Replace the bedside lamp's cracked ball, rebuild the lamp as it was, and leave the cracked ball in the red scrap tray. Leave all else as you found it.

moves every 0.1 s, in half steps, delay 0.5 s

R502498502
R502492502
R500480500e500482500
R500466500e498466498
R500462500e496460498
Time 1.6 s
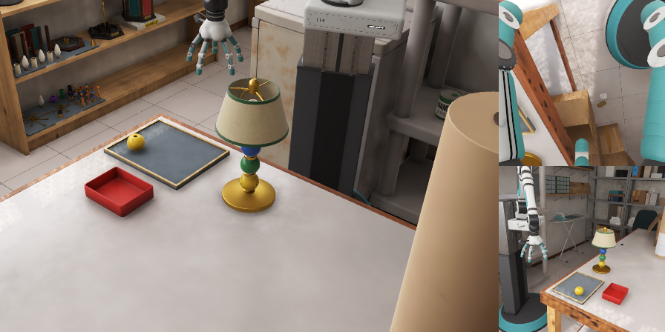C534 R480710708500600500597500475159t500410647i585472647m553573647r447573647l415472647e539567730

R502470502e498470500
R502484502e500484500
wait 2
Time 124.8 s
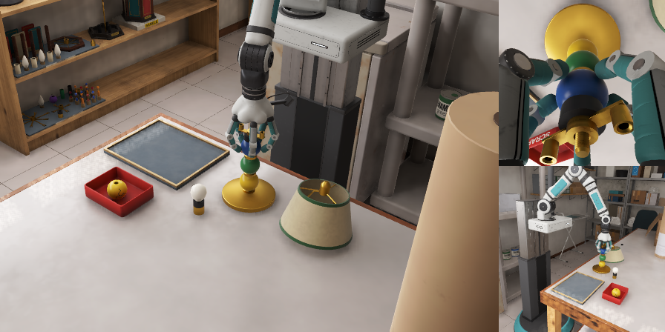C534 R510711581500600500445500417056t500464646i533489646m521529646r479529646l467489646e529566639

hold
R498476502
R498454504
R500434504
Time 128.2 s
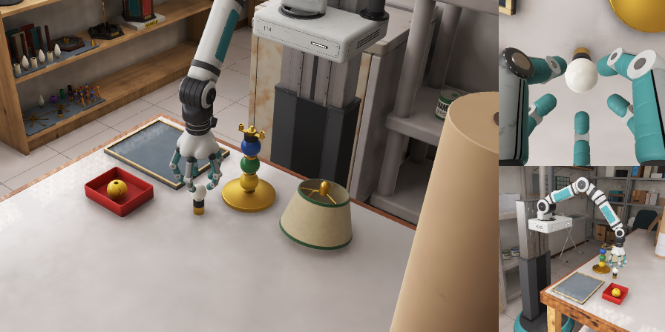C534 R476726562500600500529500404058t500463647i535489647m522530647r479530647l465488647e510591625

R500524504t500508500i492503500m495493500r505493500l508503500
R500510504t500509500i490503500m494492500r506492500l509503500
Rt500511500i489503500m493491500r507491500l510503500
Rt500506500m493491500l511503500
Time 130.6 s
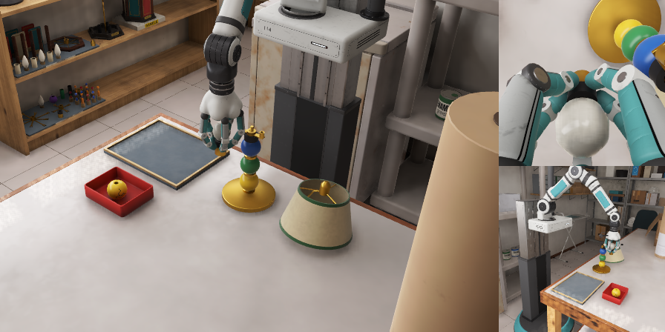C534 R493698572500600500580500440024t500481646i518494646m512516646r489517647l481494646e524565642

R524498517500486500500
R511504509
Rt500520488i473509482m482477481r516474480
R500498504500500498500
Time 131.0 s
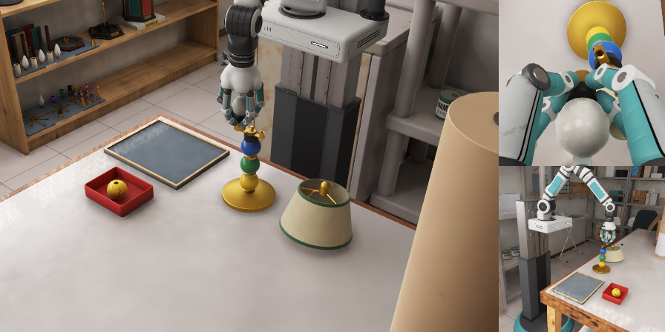C534 R505685579500600500592500462024t500481646i518494646m512516646r489517647l481494646e532556653

hold
hold
R498506502
R498516502
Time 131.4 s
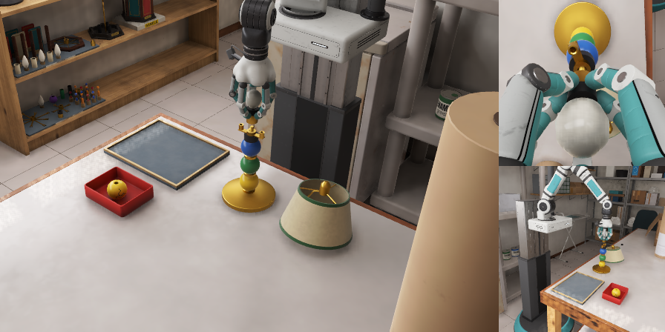C534 R509685581499600500595501470024t500481646i518494646m512516646r489517647l481494646e534555654

R500518504
R500516504
R500514502
R498512504
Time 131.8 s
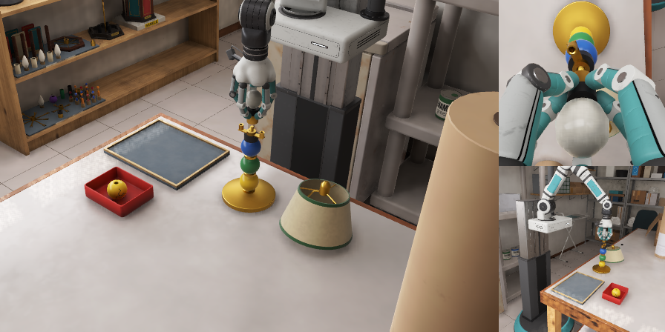C534 R510685581500600500595500470024t500481646i518494646m511516646r488517647l481494646e533555654

R498506504
hold
R500500504
hold
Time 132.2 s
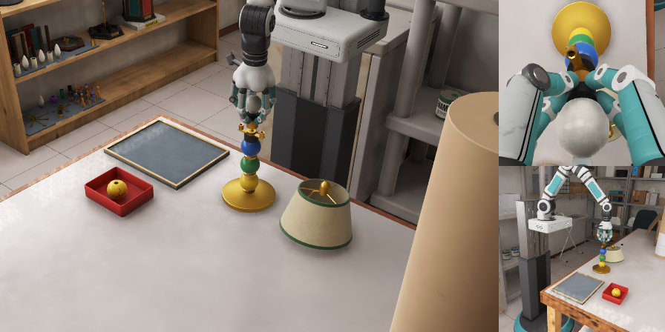C534 R510689581500600500595500470024t500481646i518494646m511516646r488517647l481494646e533556651

R500500504500504500500
R500500504500522500500
R500500504500546500500i473508482l527511481
R500500504500572500500
R500500504500592500500
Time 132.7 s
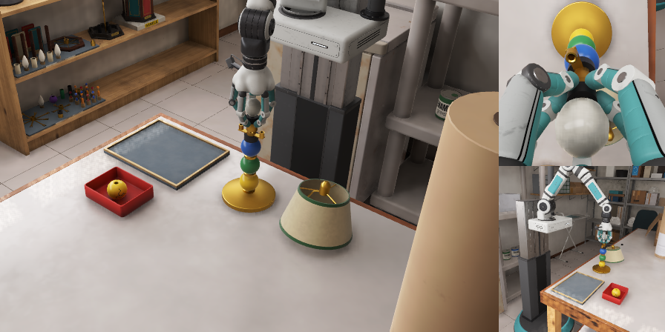C534 R509691581500600500595500470024t500481646i518494646m511516646r488517647l481494646e532557651

R500500504500602500500
R500500504500604500500
R500500504500604500500
R500500504500602500500
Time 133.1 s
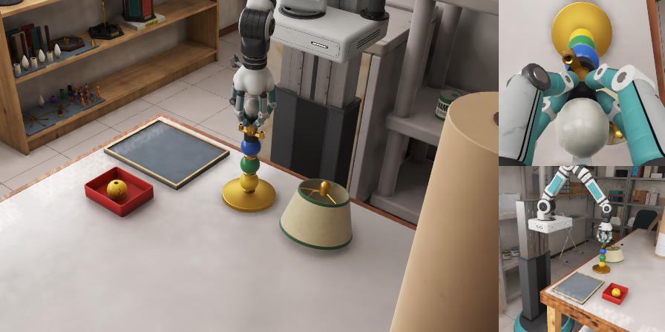C534 R509691581500600500585500448024t500481646i518494646m511516646r488517647l481494646e532557651

R500500504500602500500
R500500504500602500500
R500500504500602500500
R500500504500602500500
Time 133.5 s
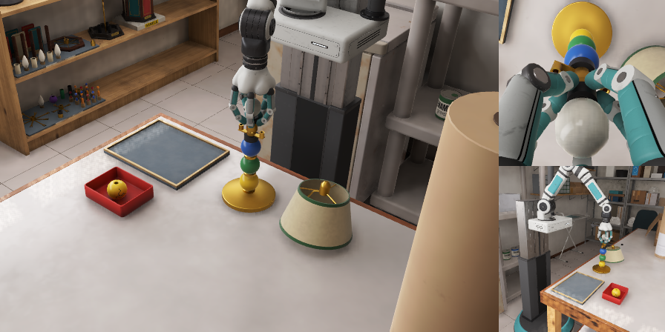C534 R510691581500600500526500404024t500481646i518494646m511516646r488517647l481494646e533557651

R500500504500602500500
R500500504500602498500
R500500504500602498500
R500498504500602500500
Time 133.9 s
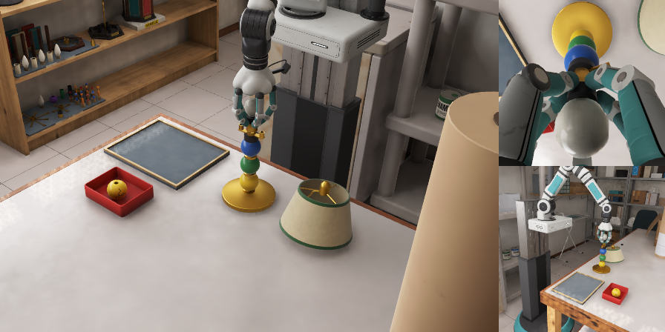C534 R510691581500600500451500413024t500481646i518494646m511516646r489517647l481494646e533557651

R500498504500602500500
R500500504500602500500
R500498504500602500500
R500498504500602500500
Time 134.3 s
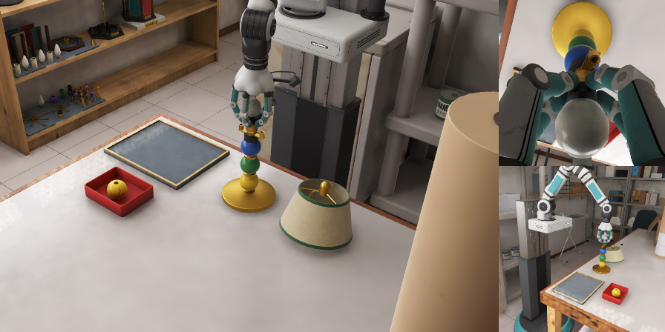C534 R510691581500600500404500472024t500481646i518494646m512516646r489517647l481494646e533557651

R500498504500602500500m481477481r516473479
R500498504500602500500
R500498504500598500500
R500498504500580500500
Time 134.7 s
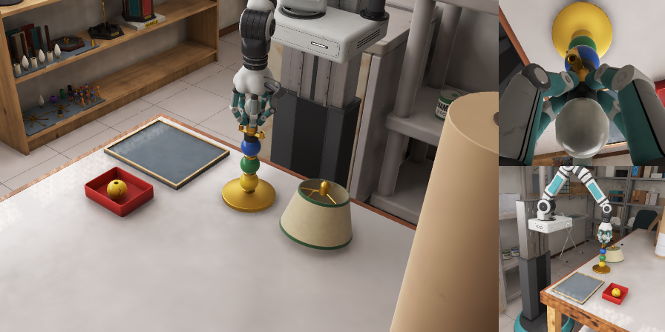C534 R510691581500600500412500548024t500481646i518494646m512516646r489517647l481494646e533557651

R500498504500558500500t500515491i479507487m485482486r513479485l521508486
R500498504500532500500t500505497i493502496m495494496r505492496l508503496
Rt500499500i501500500m500501500r500501500l499500500
R500500504500502500500
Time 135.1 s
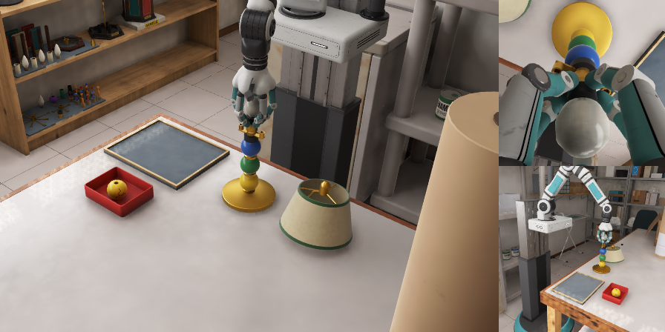C534 R510691581500600500470500595024t500481646i518494646m512516646r489517647l481494646e533557651

Rm500501500r499501500
Rt500500499i500500499l499500500
Rt500498500i502500500m501502500r498502500l497499500
Rt500494500i505499500m503505500r496504500l494498500
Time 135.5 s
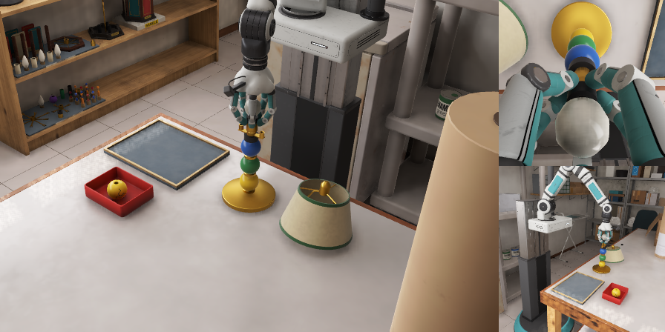C534 R510691581500600500507500600025t500480647i519493647m512516646r489517647l481494646e533557651

Rt500493500i506498500r497503500l495499500
Rt500496500i504499500m502502500l498499500
R500496502498496500500t500499500i501500500
R500496502498478500500t500501500
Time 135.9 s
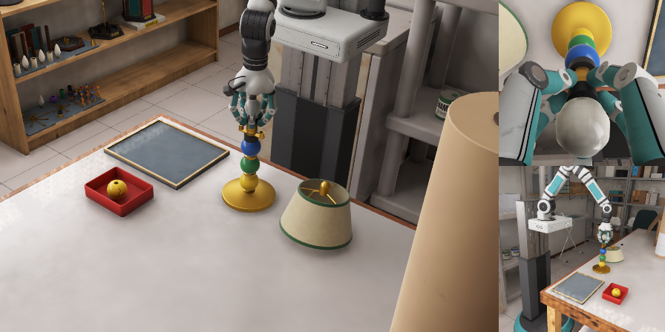C534 R510691581500600500507500600029t500478646i521493646m513518647r487519647l478493647e533557651

R500498502500454500500
R498498504500426500500
R498498504500406500500
R498498504500398500500
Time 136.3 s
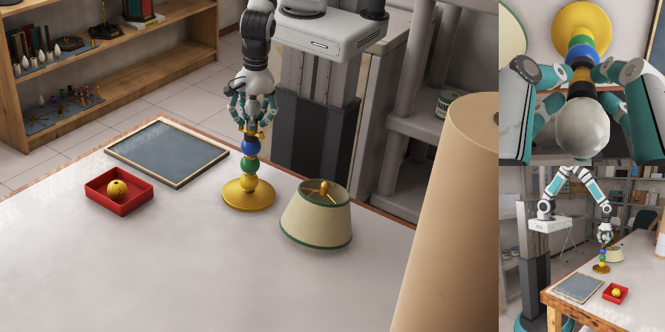C534 R510691581500600500506500600039t500472647i526492647m516522647r485522647l474492647e533557651

R500498502500394500500
R500498502500394500500
R500498504500394500500
R498498504500394500500
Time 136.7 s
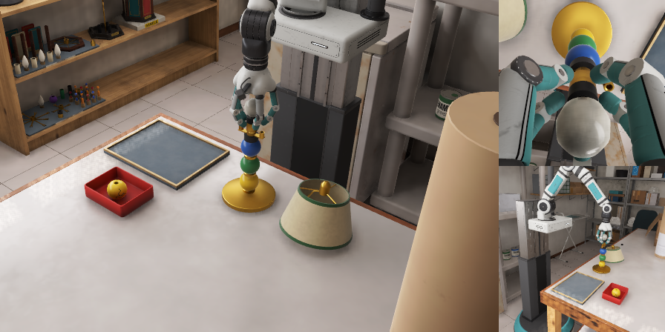C534 R510691581500600500455500589038t500473647i526492646m516522647r485522647l475491647e533557651

R498498502500396500500
R498498502500396500500
R500498504500394500500
R500498504500394500500
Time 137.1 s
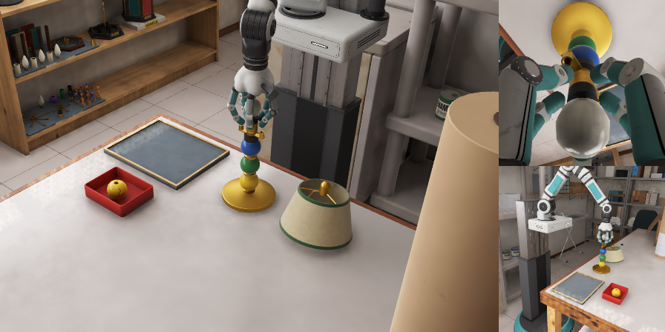C534 R510691581500600500404500529038t500473647i526492646m516522647r485522647l475491647e533557651

R500498504500396500500
R500498504500396500500
R498498504500394500500
R498498502500394500500
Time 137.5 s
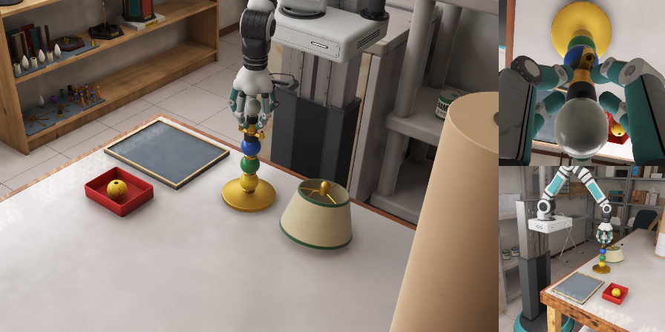C534 R510691581500600500412500452038t500473647i526492646m516522647r485522647l475491647e533557651

R500498502500396500500
R500498504500396500500
R500496504500394500500
R498496504500394500500
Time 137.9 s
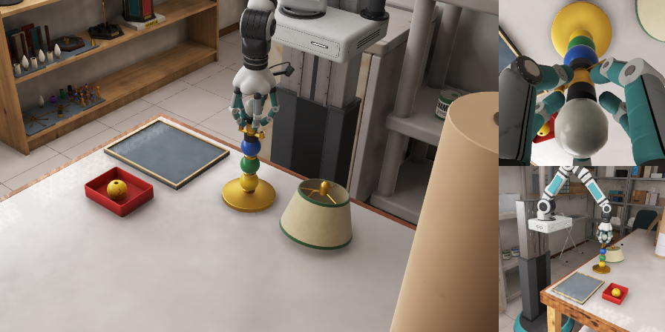C534 R510691581500600500474500403038t500473647i526492646m516522647r485522647l475491647e533557651

R498498502500394500500
R498500502500394500500
R500498502500396500500
R500496504498396500500
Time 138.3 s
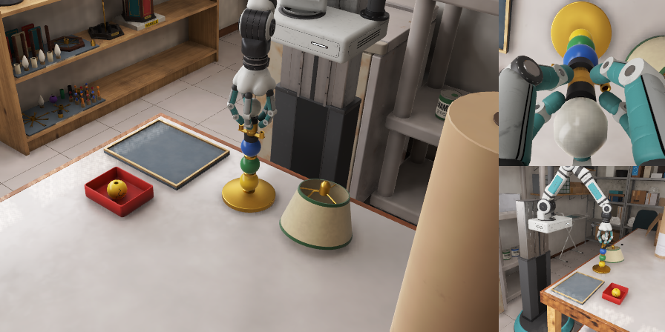C534 R510691581500600500551500414038t500473647i526492646m516522647r485522647l475491647e533557651

R500496504498394500500
R498498504500394500500
R498500504500398500500t500502500i499500500m498498500r501498500l502501500
R500498502500418500500t500505500i495501500m496496500r503495500l505502500
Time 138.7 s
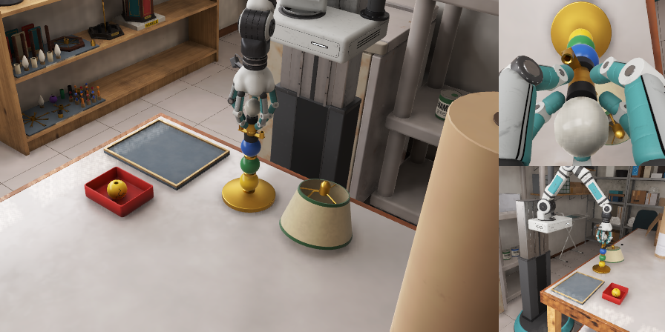C534 R510691581500600501597500477038t500473647i526492646m516522647r485522647l475491647e532557651

R500498502500442500500t500508500i492502500m495493500r505492500l508503500
R500498504498468500500t500508500i490503500m497495500r503495500l505502500
Rt500500499i498501500m497495500r504495500l505502500
Rt500505497i494502496m496494496r505494496l507502496
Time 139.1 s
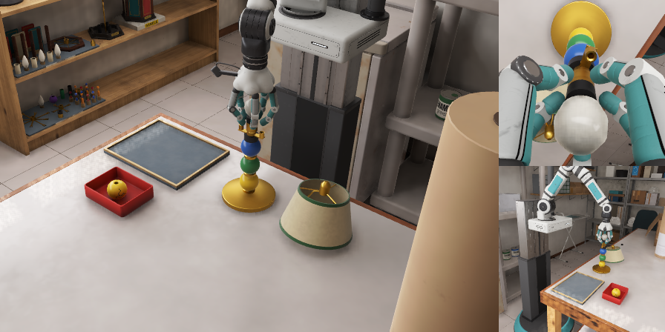C534 R510691581500600500584500554038t500473647i525492646m516521647r485522647l475492647e532557651

Rt500514492i483505489m489485489r512484488l518506489
R498500502500500500500t500521489i473508482m484478482r517477481l527509482
Ri474508483r516479483l525509483
R498496504500512500500t500515492i479506488m488483488r513483488l520507488
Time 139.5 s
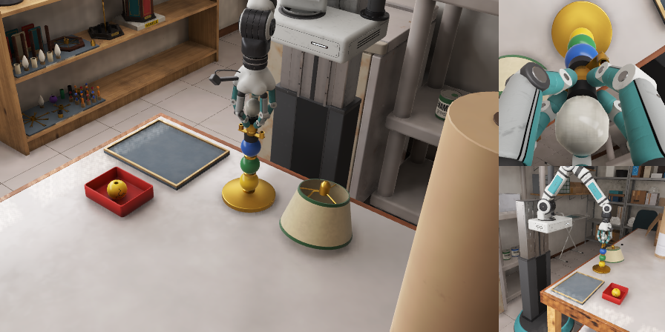C534 R510690581500600500566500575027t500478648i520494648m512517648r487517648l480493648e533556651

R498496504500534500500
R498496504500560500500
R498496504500586500500t500517491i477506486m486481486r514481485l522507486
R498496504500600500500t500519489i474507483m485479483r516478482l525508483
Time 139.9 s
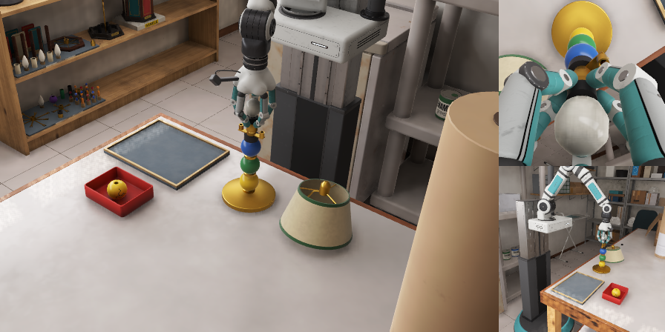C534 R510691581500600500566500575023t500480646i520494646m511516646r489515647l482494646e533557651

R498496504500604500500t500521487i472508481m483477481r517476480l527508481
R500496504500606500500
R500496504500606500500t500521488
R501496506500606500500
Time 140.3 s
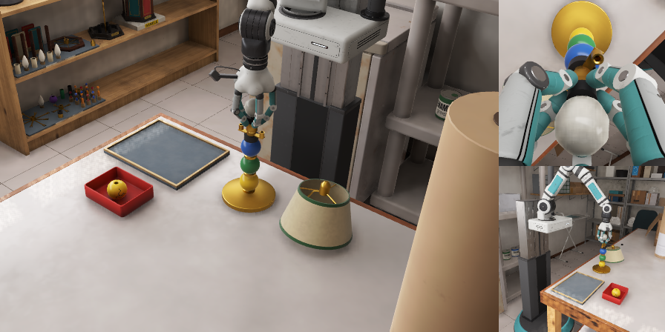C534 R510691581500600500592500540024t500479646i520494646m511516646r489515647l481494646e533557651

R501496506500606500500
R501496506500606500500
R501496506500604500500
R501496506500604500500
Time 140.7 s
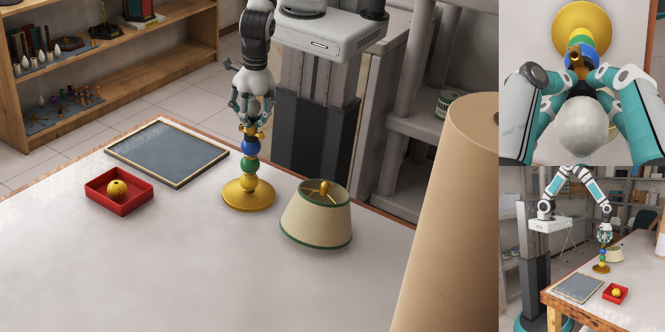C534 R510691581500600500593500462023t500480646i519494646m511516646r489515647l482494646e533557651

R501496506500606500500
R501496506500606498500
R501496506500606498500
R500496504502606500500i472506481m484476481r518477480
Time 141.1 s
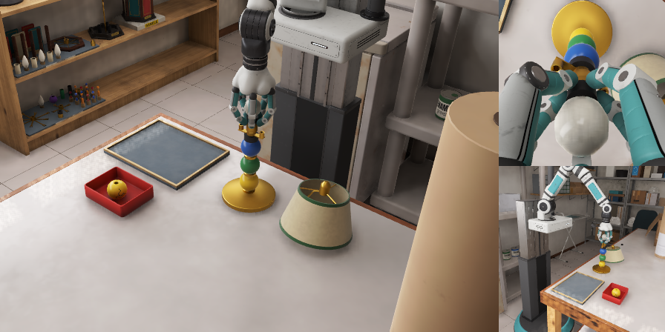C534 R509691581500600500537500407023t500480646i519494646m511516646r489515647l482494646e533557651

R502496504502606500500
R502496504500604500500
R502496504498604500500
R502496504500606500500
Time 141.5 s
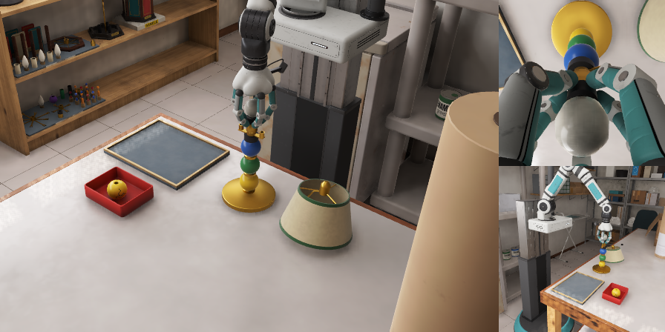C534 R509691581500600499459499409023t500480646i519494646m511516646r489515647l482494646e533557651

R502496504500606500500
R502496504500606500500
R500496504498606500500
R500496502498606500500
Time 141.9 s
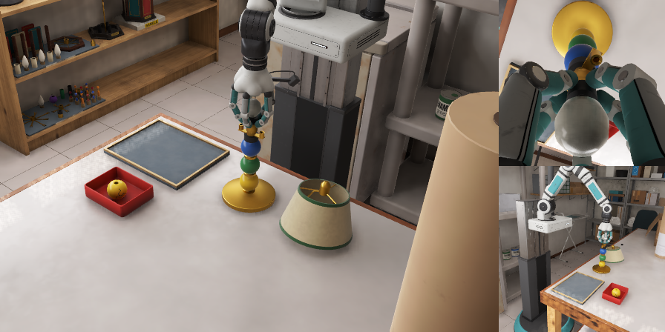C534 R509691581500600500406500466023t500480646i519494646m512516646r489515647l482494646e533557651

R500496502500604498500
R500496502500604498500
R500496502500606500500m483477481r516476481l527506482
R500496502500594500500
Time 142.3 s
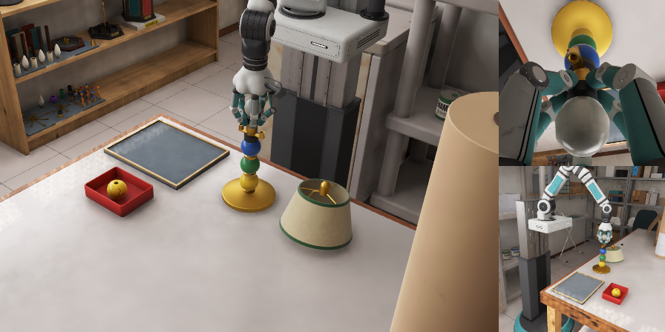C534 R509691582500600500411500545023t500480646i519493646m512515646r490515646l482494646e533557651

R500496502500572500500
R500496502500546500500t500511495i485504492m491488492r509487492l515504492
R500496502500520500500t500501500i499500500m500499500r501500500l500501500
Rt500499500i500499500m501500500r500501500l499500500
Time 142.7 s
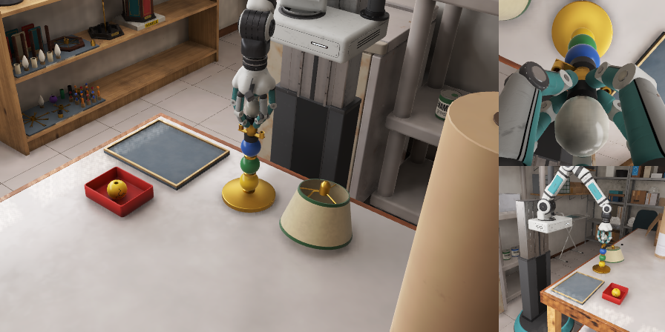C534 R510691582500600500470500595023t500480646i519493646m512515646r489515646l482494646e533557651

Ri500500499
Rt500499499i500500499m500500499r500500499l500500499
Rm500500499r500500499l500500499
R498498504t500495499i504498499m503503499r497503499l495498499
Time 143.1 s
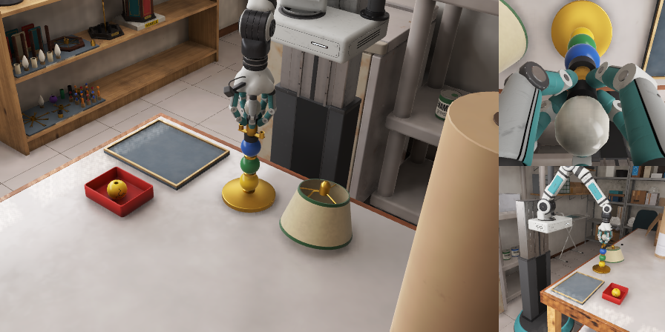C534 R510691581500600500507500600025t500479647i520493647m512516647r489516647l481494647e532557651

Rt500495500i505498500m503505499r495506499l494498500
Rt500497501r496505500l495498501
Ri501500501m501502501r498502501l498499501
R500498504498488500500
R500498504498466500500
R500498504500440500500
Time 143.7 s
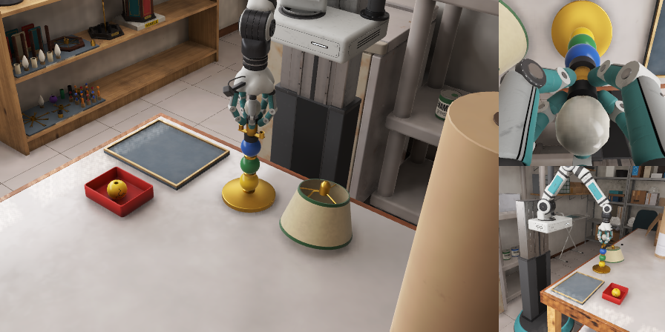C534 R510691581500600500507500600032t500475646i523492646m515519646r487519646l478493646e532557651

R500498502500414500500
R498498502500400500500
R498498504500396500500
R498498504500396500500
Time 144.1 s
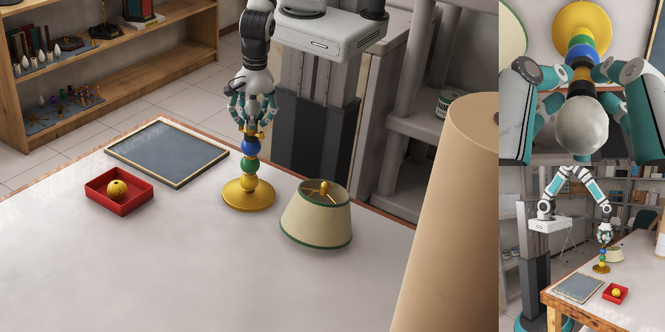C534 R510691581500600500500500600039t500473647i526492647m516522647r484522647l474492647e533557651

R500498502500394500500
R500498502500394500500
R500498504500396500500
R498498504500396500500
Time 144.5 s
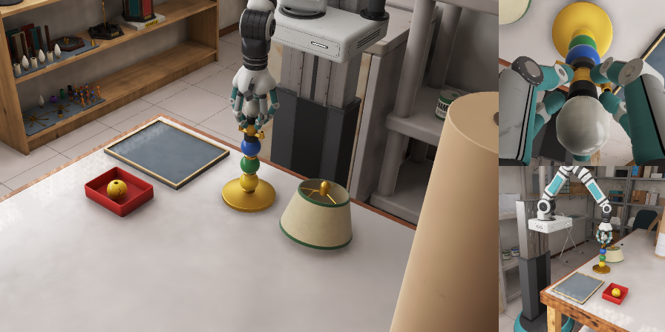C534 R510691581500600500438500579039t500473647i526492647m516522647r484522647l474492647e533557651

R498498504500394500500
R500498502500394500500
R500498502500394498500
R498498504500394498500
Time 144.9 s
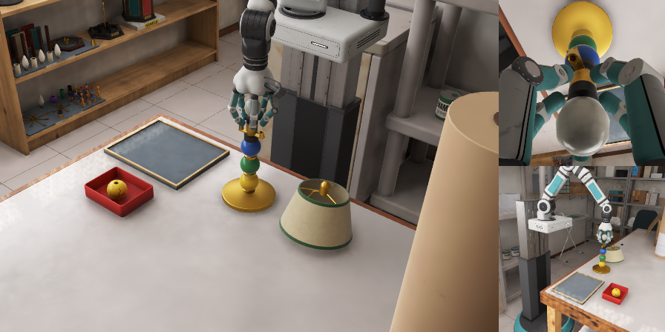C534 R510691581500600500401500510039t500473647i526492647m516522647r484522647l474492647e533557651

R498498504500396500500
R500498502500396500500
R500498502500394500500
R500498504500394500500
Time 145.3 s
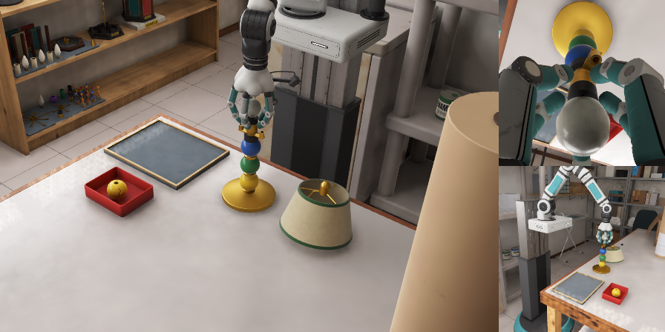C534 R510691581500600500424500435039t500473647i526492647m516522647r484522647l474492647e533557651

R500498504500396500500
R498498502500396500500
R498498502498394500500
R500498504498394500500
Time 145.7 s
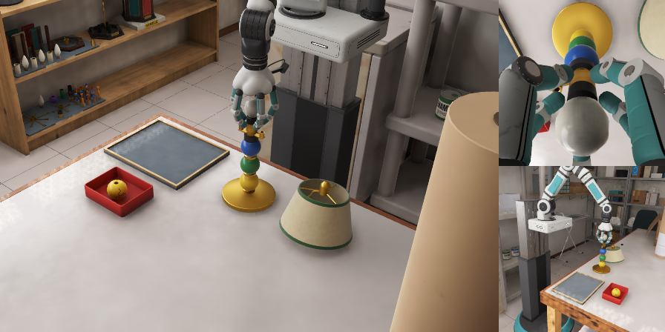C534 R510691581500600500494500400039t500473647i526492647m516522647r484522647l474492647e532557651

R500498504500394500500
R500498504500394500500
R498498502500396500500
R498498504500396500500
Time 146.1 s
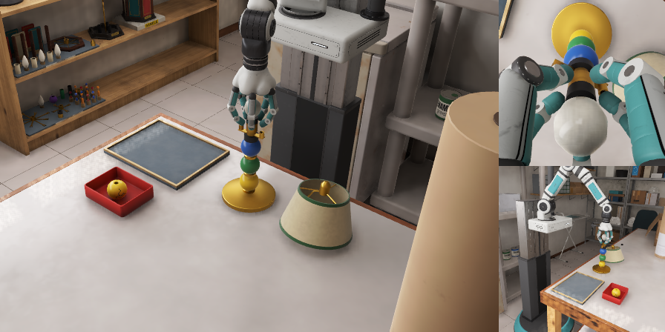C534 R510691581500600500567500426039t500473647i526492647m516522647r484522647l474492647e533557651

R500498504500394500500
R500498504500406500500t500504500i496501500m497497500r503496500l503501500
R500498502500428500500t500508500i493502500m495494500r505494500l507502500
R498498502500456500500t500511500i490503500m494492500r506492500l510503500
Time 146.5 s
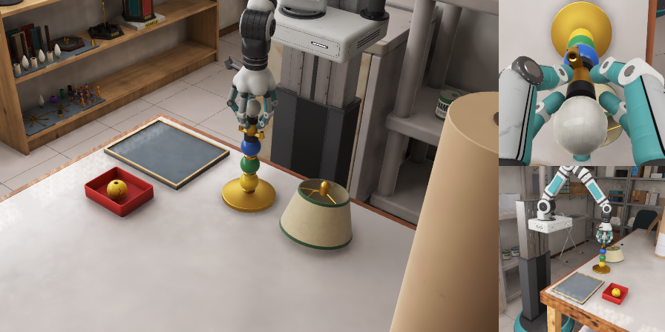C534 R510691581500600500600500498039t500473647i526492647m516522647r484522647l474492647e533557651

R498498502498482500500t500504500i494502500m496495500l505502500
R500498504t500503499i497501499m499497499r502497499l502501499
R500500504500500500500t500511494i486504492m492488492r509488492l512504493
Rt500519489i476507484m486479484r515480484l523508485
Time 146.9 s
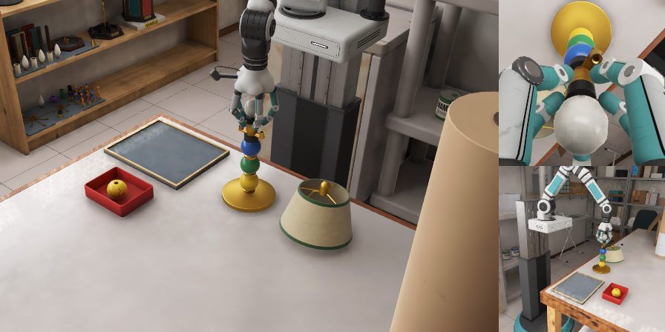C534 R510691582500600500576500565034t500475647i524492647m515520647r485520647l476492647e533557651

Rt500524485i470509479m483475479r519475478l529510480
R500498504500512500500
R500498504500534500500t500522486l527509481
R500498504500560500500
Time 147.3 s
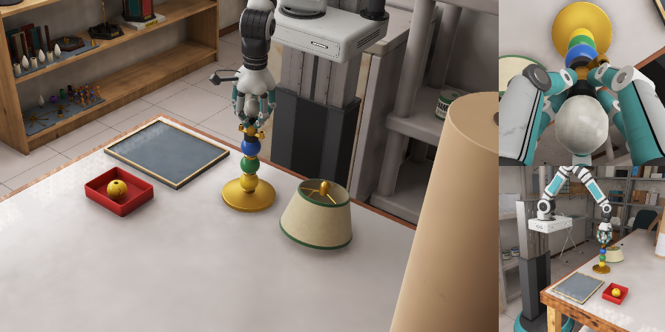C534 R510691581500600500566500575026t500479648i520494648m512517648r488516648l480493647e533557651

R500498504500586500500
R500498504500600500500
R500496504500604500500
R500496504500606500500
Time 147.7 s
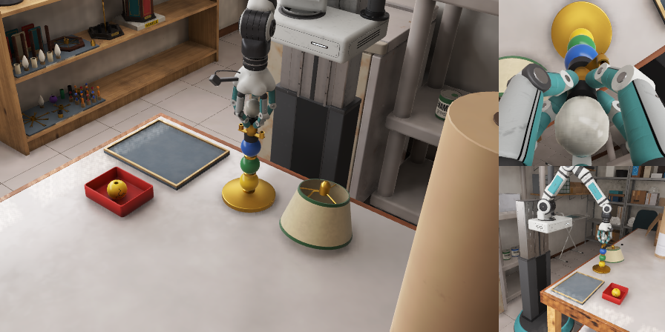C534 R510691581500600500571500570023t500480647i519494647m511516647r489516647l481494646e533557651

R500498504500606500500
R500498504498606500500
R500498504500606500500
R500498504500604500500
